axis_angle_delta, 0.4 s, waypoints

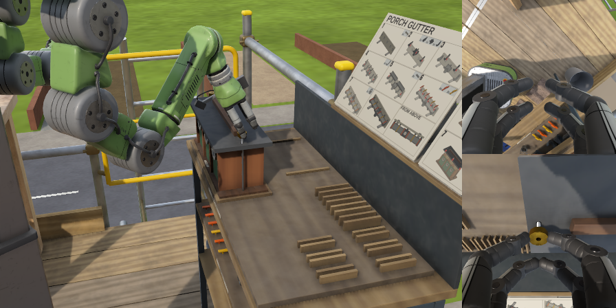R 499 -206 218, 35 -23 -91, 53 85 -2, 19, tips 19 -18 146, 18 17 146, -18 6 142, -18 -7 143. L 420 478 184, 0 0 -100, 99 17 0, 15, tips 18 15 146, 18 -16 146, -18 -16 146, -18 15 147. Base. Camera -339 -980 685, 64 64 -43, 70 -72 -2

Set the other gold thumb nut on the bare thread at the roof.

right position: 0.0 0.0 -0.3; rotation: 0.92 0.31 0.25 0.1; gripper: 0.4; thumb: 0.0 1.1 -0.4; index: 0.0 -1.4 -0.5; middle: 0.0 -0.3 -0.2; ring: 0.0 0.3 -0.1
left position: 0.0 0.0 0.0; thumb: 0.0 0.0 0.0; index: 0.0 0.0 0.0; middle: 0.0 0.0 0.0; ring: 0.0 0.0 0.0
base: 0.0 0.0 0.0
